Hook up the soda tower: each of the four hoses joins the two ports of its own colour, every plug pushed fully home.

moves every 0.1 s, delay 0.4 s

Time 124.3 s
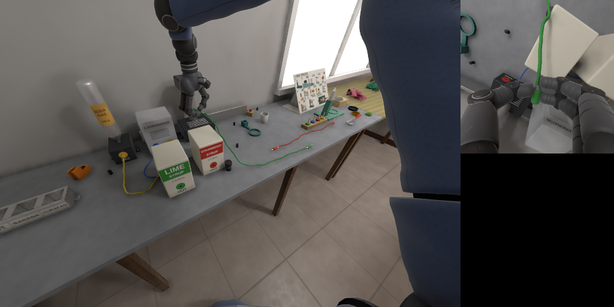C540 R462575413500599512445510417008t500484658i515513660m485515661e555469350 E495540

R488546524505508496500e463536515
R482548510504507497500e464535512
R477548498503506498500e467535511
R475547490502506499500e472535510
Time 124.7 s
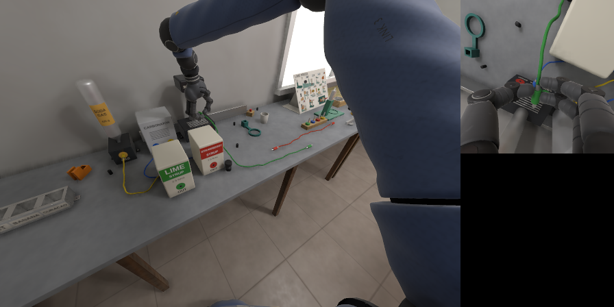C540 R464590434510598517434519427008t500484658i515513660m485515661e542479356 E495540

R476542488501505500500e475534509
R481532490t500505498i500496498m500494497e483532509
R487522493501501500500t500504498i500497498e489525507
R490514496
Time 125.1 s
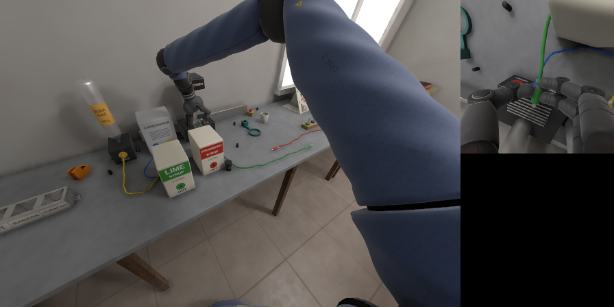C540 R458608441515597520428525435008t500484658i515513660m485515661e528493361 E495540

R492509498
R495504499
hold
hold
